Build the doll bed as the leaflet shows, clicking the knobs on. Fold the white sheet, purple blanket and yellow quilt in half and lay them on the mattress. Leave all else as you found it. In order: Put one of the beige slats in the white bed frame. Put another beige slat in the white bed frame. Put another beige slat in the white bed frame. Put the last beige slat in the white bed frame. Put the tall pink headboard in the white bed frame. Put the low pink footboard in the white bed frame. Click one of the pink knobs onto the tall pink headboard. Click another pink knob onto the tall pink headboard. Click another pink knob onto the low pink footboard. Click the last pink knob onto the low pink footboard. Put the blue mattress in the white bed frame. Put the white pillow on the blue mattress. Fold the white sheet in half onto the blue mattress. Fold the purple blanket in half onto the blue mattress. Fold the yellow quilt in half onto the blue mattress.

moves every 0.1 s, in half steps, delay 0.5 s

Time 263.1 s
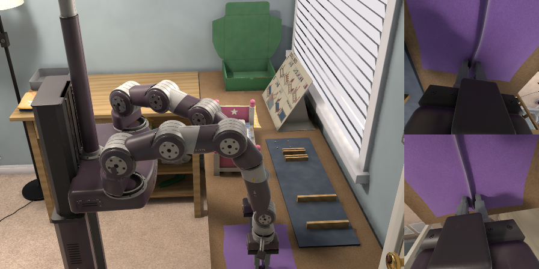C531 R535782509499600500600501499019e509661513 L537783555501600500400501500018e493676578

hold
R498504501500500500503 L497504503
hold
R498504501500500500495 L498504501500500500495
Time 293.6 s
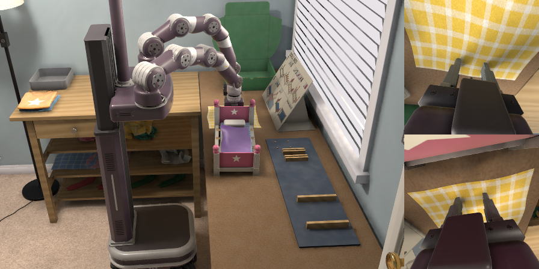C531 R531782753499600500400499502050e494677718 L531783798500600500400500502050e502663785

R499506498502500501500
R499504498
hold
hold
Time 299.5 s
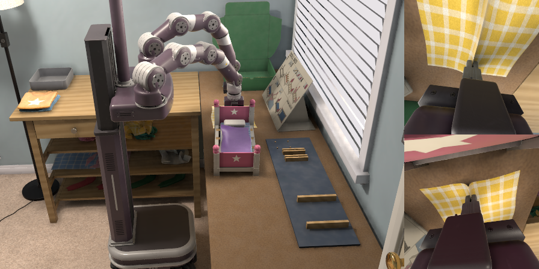C531 R531778753500600501400500502002e494673717 L531778798501600500400501501002e500659785

R499456498499500498500 L499454498501500498500
R499454498499500496500 L499456498501500496500
R499456498499500496500 L499456498499500496500
R500456500500500494500 L499456498500500494500
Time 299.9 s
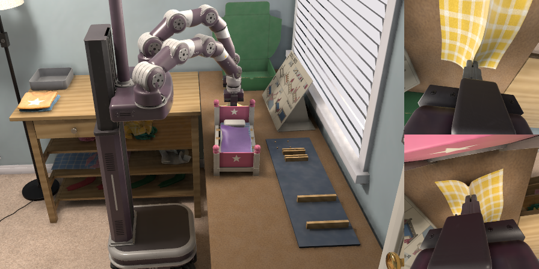C531 R531768753502600501400502502002e492664717 L531769798502600500400502501002e498650784

R500456500500500492500 L500456500500500492500
R499454498500500492500 L500456500500500492500
R499454498500500492500 L501454498500500492500
R501454498500500492500 L501454498500500492500
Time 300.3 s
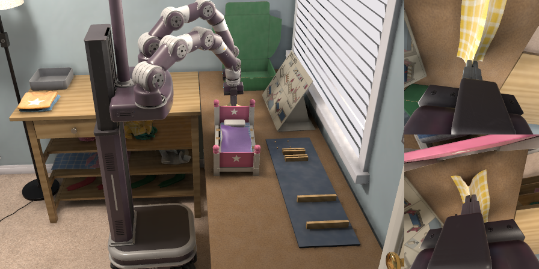C531 R531759753504600500400504501002e491656716 L531759798505600500400505501002e494642783

R501456498498500491500 L499456498498500491500
R500456500498500491500 L499456498498500491500
R498456499500500492500 L501456498500500492500
R499456498500500492500 L499456498500500492500
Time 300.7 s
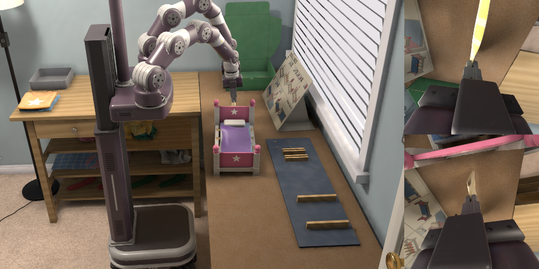C531 R531749753510600501400510501002e488648714 L532750798510599500401510501002e490634782

R501454496500500492500 L501454496500500492500
R501454496500500492500 L499456496500500494500
R499456498500500492500 L501456496500502494500
R499456498500500494500 L501456498500502492500
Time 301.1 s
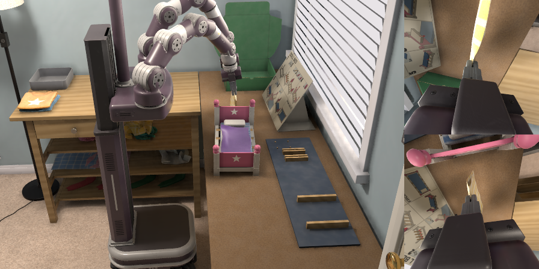C531 R531739753516599500401516501002e484641713 L532740798517599499401517501002e484627781

R499456496498502493500 L499456498500500492500
R499454496500502492500 L499454496500500492500
R501454496500500492500 L502454494500500494500
R501456496500500494500 L501456496500500494500
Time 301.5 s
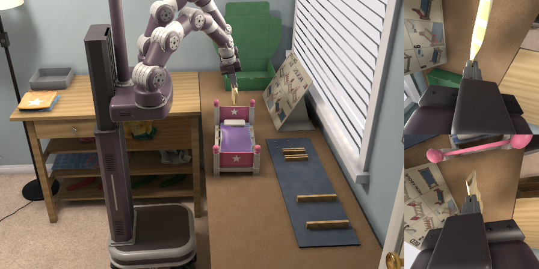C531 R532730753522597500403522501002e481634710 L532731798523597499403523501002e478621779

R501460498500500494500 L501462496500500494500
R499466498500500494500 L499466496500500494500
R497476497499500496500 L499474498499500496500
R499484498 L499484498
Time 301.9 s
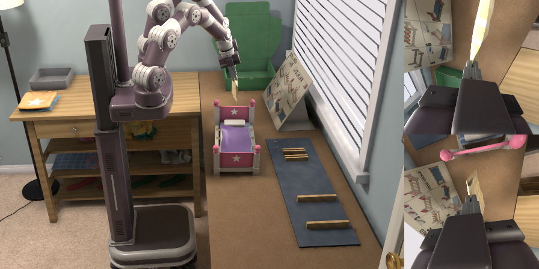C531 R532720752528596500404528502002e477628708 L533721798528596499404528502002e472616776

R499492498501500498500 L501492498501500498500
hold
hold
hold
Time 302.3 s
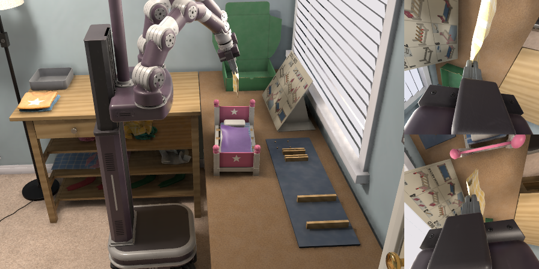C531 R532712752533595500405533502002e474624706 L533713797533594499406533502002e467612774

hold
hold
hold
hold
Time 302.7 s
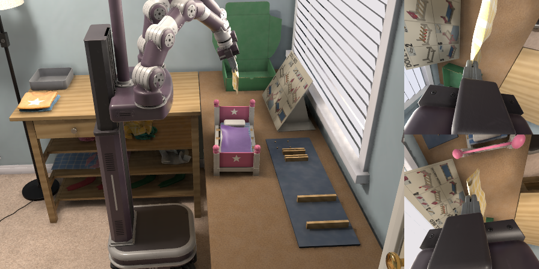C531 R532710752534594500406534502002e473623705 L533711797534594499406534502002e466611774

hold
R499498498
hold
R500498494 L498498493
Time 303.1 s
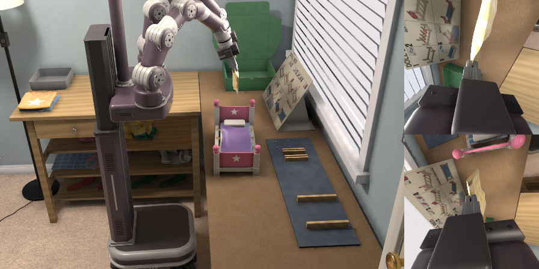C531 R532710752534594500406534502002e473623705 L533711797534594499406534502002e466611774

R498498485 L496498484
R498498470 L496496470
R499496458501502498500 L497496458
R499496450 L497498449500502500500
R498498446502500501500 L498498446
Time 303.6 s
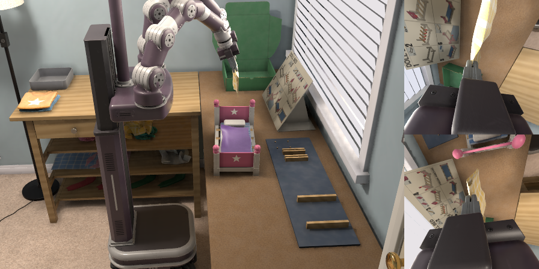C531 R532710752534594500406534502002e473623705 L533711797534594499406534502002e466611774

R498498446 L499498444
R499496444 L498496446
R499496444 L498496446
R499498444500500500500 L498496446
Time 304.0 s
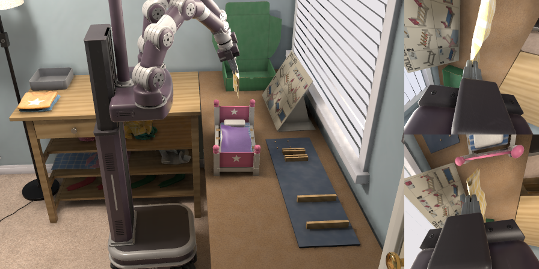C531 R532710745535594500406535503002e473621702 L533711790534594499406534502002e465610771

R499498444 L496498445
R498496446502502501500 L499498444
R498496446 L499496444
R499498444 L498496446
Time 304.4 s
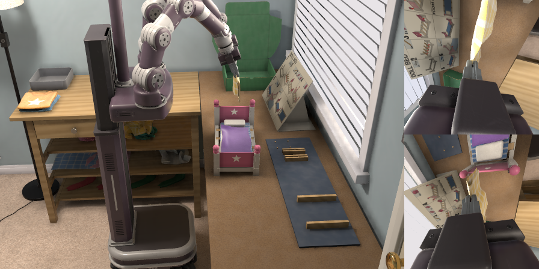C531 R532710733534594501406534502002e471617695 L533711779534594499406534502002e464609766

R499498444 L498496446
R499498444 L498498446
R499496444 L498498446500502500500
R498496446 L498498446
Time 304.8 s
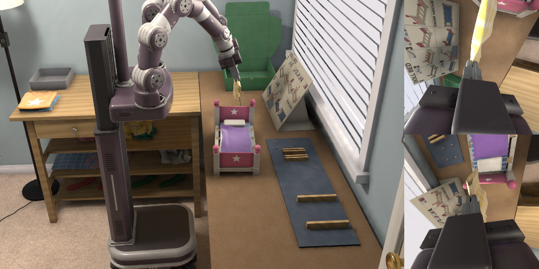C531 R532710721534594503406534504002e470613688 L533711767534594499406534502002e464608761

R498498446 L498498446
R498498446 L498498446
R499498444 L498498446
R501498444 L498498446
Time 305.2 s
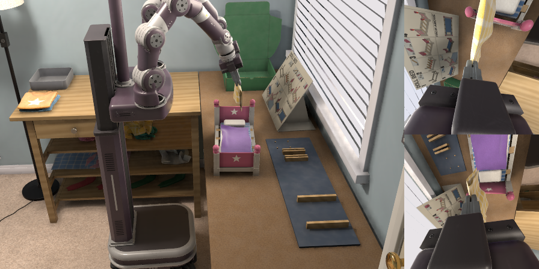C531 R532710709534594503406534504002e468611682 L533710755534594499406534502002e463607757

R503498445 L500498446
R504498445500500500500 L504500447
R506500446 L506502448498500501500
R508502446 L508502448
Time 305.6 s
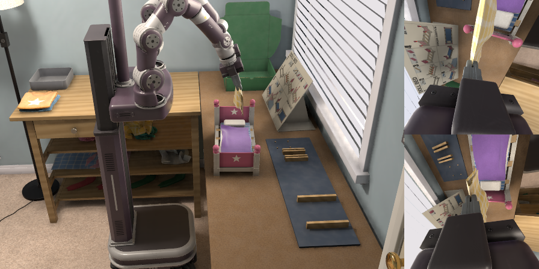C531 R532710698534594503406534504002e466609676 L533710743534594499406534503002e463608752

R509502444 L508502448
R509500444498502501500 L508502448
R510502449 L507504450498502501500
R511508451496502501500 L510508455
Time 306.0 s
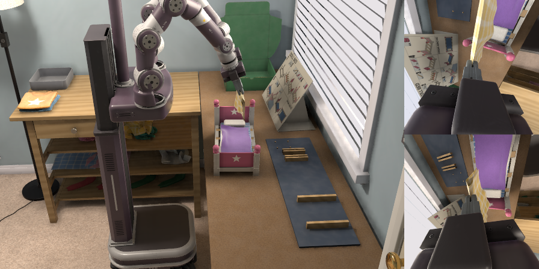C531 R533710686533594504406533504002e465607671 L534710731534594499406534503002e465609747

R513518458 L514518462499500502500
R520526466496502501500 L519528468499500502500
R522532471495500503500 L524532473499500502500
R524536473495500503500 L525536478499500504500
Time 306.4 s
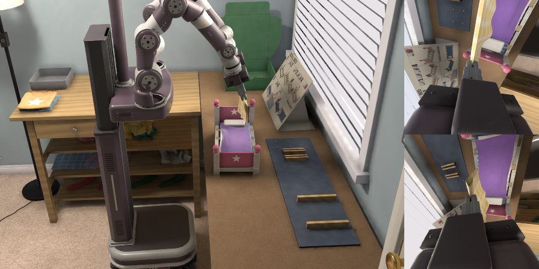C531 R535710674533594504405532504002e467607667 L536711719533594498406533503002e468611742

R523538475 L525538478
R521536475498502501500 L525538478499500502500
R521534477498502501500 L522534479
R520530479498500501500 L519530482499500502500
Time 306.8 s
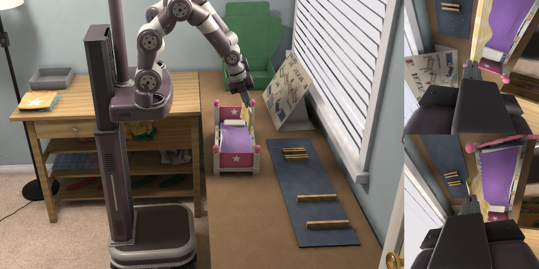C531 R539715666531595501405531504002e472610664 L540716710531595497405531503002e473615736

R515522483498500501500 L516524488
R509514490 L510516492
R504506495498500499500 L505508497
hold
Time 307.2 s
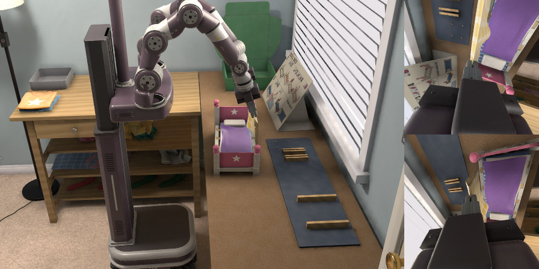C531 R545724660529596499404529504002e482616662 L546725705529596497404529503002e481623731

hold
R498498501
hold
hold
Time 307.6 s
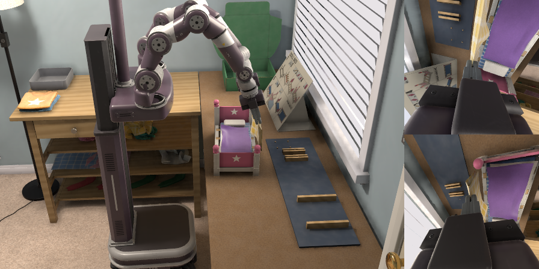C531 R548729657527596499404527503002e487620660 L549729701528596497404528503002e485629728

hold
hold
hold
hold
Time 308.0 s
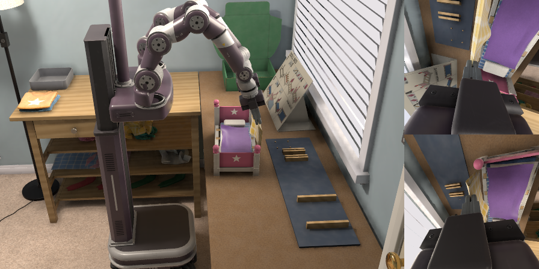C531 R548729656528596498404528503002e488620660 L549730701528596497404528503002e485629728

hold
hold
hold
hold
